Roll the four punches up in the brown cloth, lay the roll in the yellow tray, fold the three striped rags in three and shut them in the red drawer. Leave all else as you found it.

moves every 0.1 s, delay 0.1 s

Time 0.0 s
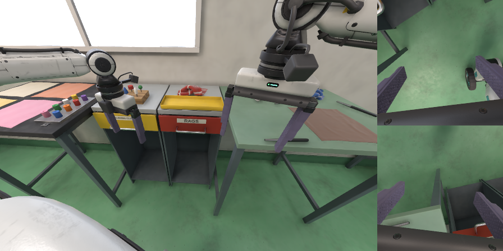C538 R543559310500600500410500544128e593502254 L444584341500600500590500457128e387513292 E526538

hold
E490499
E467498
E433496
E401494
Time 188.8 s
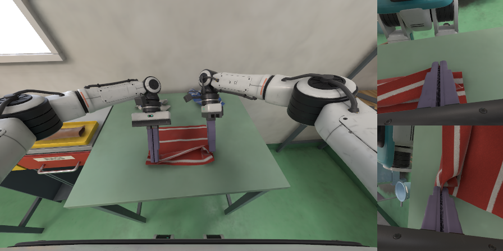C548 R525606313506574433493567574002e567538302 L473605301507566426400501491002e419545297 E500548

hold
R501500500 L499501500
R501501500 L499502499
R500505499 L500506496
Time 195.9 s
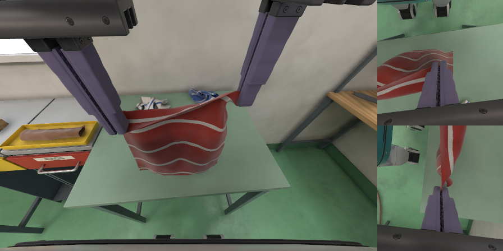C548 R527532294500600500491500600002e597485276 L475536282500600500400500491002e403493277 E500548

hold
hold
hold
hold
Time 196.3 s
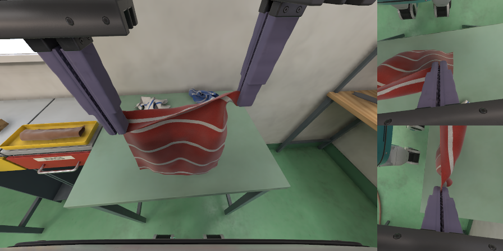C548 R527532294500600500491500600002e597485276 L475536282500600500400500491002e403493277 E500548

hold
hold
hold
hold
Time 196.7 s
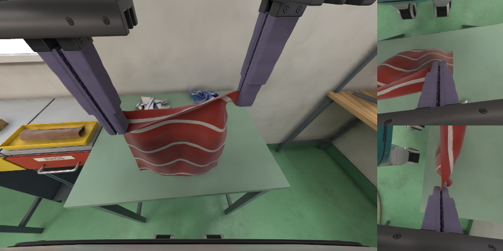C548 R527532294500600500491500600002e597485276 L475536282500600500400500491002e403493277 E500548

hold
hold
hold
R500513504e501501501 L499513504
R499525508 L499525508
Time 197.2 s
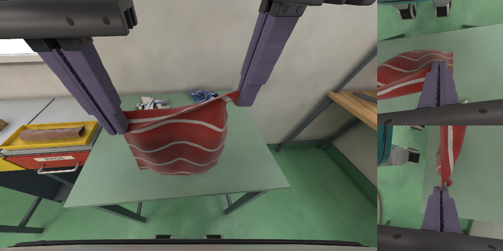C548 R527534295500600500491500600002e597485276 L475538282500600500400500491002e403494278 E500548

R499528515 L499528514
R499525520 L498525520
R498522525 L498522525
R497520529 L497519529e499512506
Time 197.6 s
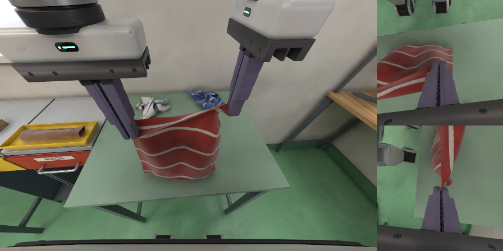C548 R526546303500600500491500600002e597491280 L474550291500600499400500491002e401501282 E500548

R497518532 L497518532e500510505
R497517533 L497517534
R497518533 L497517534
R497519533502500500500 L497518534
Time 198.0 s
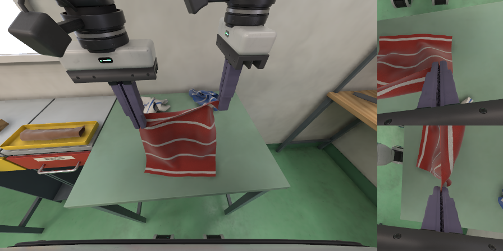C548 R524554317500600499491501600002e592496286 L473557305500600499400500491002e402506285 E500548

R498520533503500500500 L497519534
R498520533503500500500e489508509 L497519534e506509507
R497520533503500500500 L498519534e507508507
R497520533504500500500 L498519533e508510508
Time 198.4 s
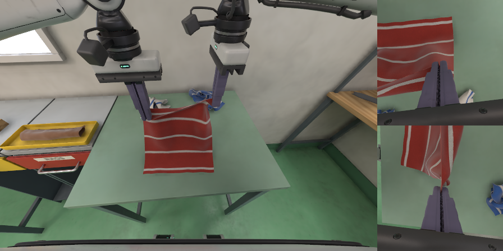C548 R523562332500600502491498600002e587500291 L471566320500600499400500491002e405511288 E500548

R497520533504500501500 L497520532e508510508
R497520532504500501500 L497519532
R497520530505500500500 L498519532
R497520529505500500500 L498520530
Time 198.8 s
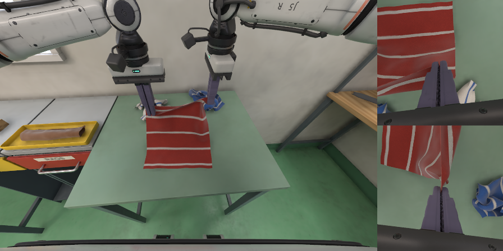C548 R522572346500600508491492599002e582506295 L470575334501600499400500491002e409516292 E500548

R498521528505500501500 L498519528
R498521527505500501500 L498519527
R498520524506500501500 L498519525501500501500
R498518521505500500500 L499518522
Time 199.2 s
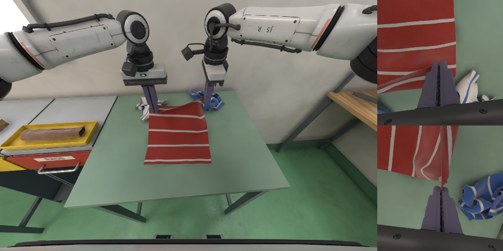C548 R521581358499599515491485599002e578512298 L469584346500600499400500491002e414521295 E500548

R499511513503500500500 L500511514
hold
hold
hold
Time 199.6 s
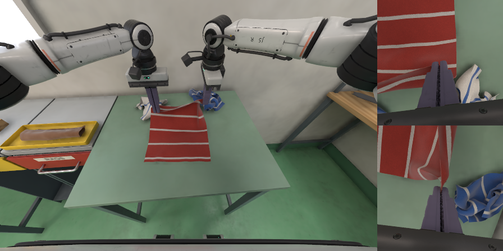C548 R521584361499599517491483598002e577514299 L469587350500600500400500491002e416523296 E500548

R500500500
hold
R500504498503501500500 L499503499500502500500
R500510493508504500500 L499509497500505500500e497501499
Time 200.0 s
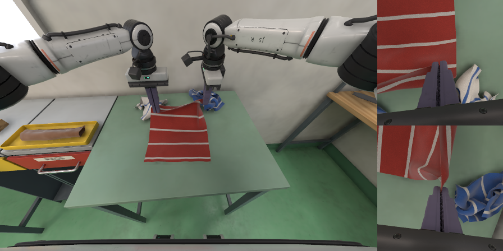C548 R521585361499598519492481598002e578514298 L469587350500600500400500492002e416523296 E500548

R500515489512506501500 L499515494500506500500
R500517486513507501500 L498516492
R500518483513507501500 L498517489
R500518481512507500500 L499517486500501499500
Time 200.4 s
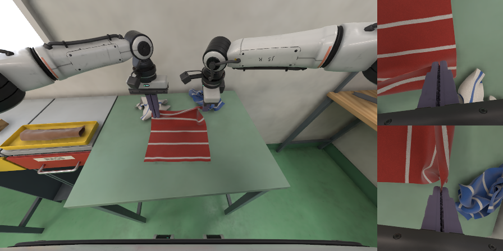C548 R521592355501593538502462593002e585512296 L468594346500600500400500498002e413526295 E500548

R500519479512507499500 L499517484
R500519479513507499500 L499518483499500500500
R500519479513508499500e487501504 L499518483
R501519479512509498500 L500517483
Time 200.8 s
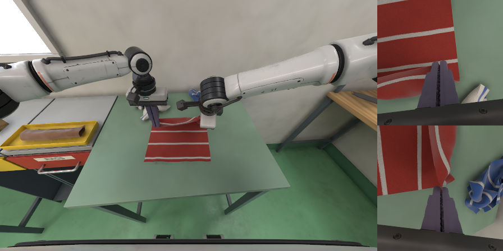C548 R521600345507583555511445583002e583511296 L468602339500600500400500498002e408529293 E500548

R501517480513509497500 L499516485
R500516482513508497500 L499516486e494502497
R500514485513508497500 L500515488e494503497
R500512488512507497500 L500512490e496505498
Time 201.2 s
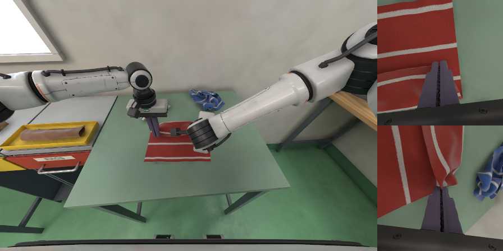C548 R521607338518571568517429569002e570517300 L468609333500600500400500498002e405531292 E500548

R500508491509505498500 L500508493
hold
R500500499 L500500500
R500500500500500500500
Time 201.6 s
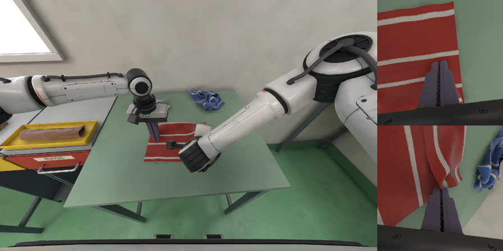C548 R521609335522565573519424562002e565521301 L468610331500600500400500498002e404532292 E500548

hold
R500500500500500500510 L499500500500500500510
R500499500500500500507 L497500500
R500497499500500500512 L495500500500500500518
R500496498 L494500500
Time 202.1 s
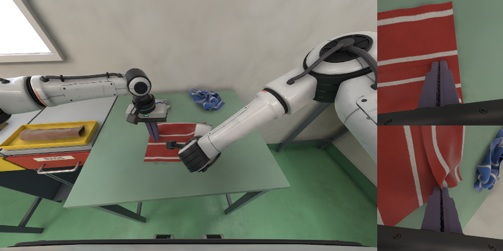C548 R521608335522564573519424562002e565520301 L466610331500600500400500498012e403532291 E500548

R499494497500500500514 L495500500500500500516
R498491495 L496500500
R499492495 L497500500
hold
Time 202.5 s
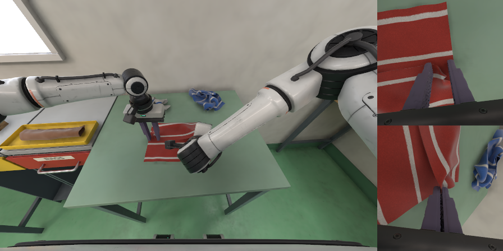C548 R521605333522564573519424562012e565519301 L465610331500600500400500498028e402532290 E500548

hold
hold
R499500500
hold
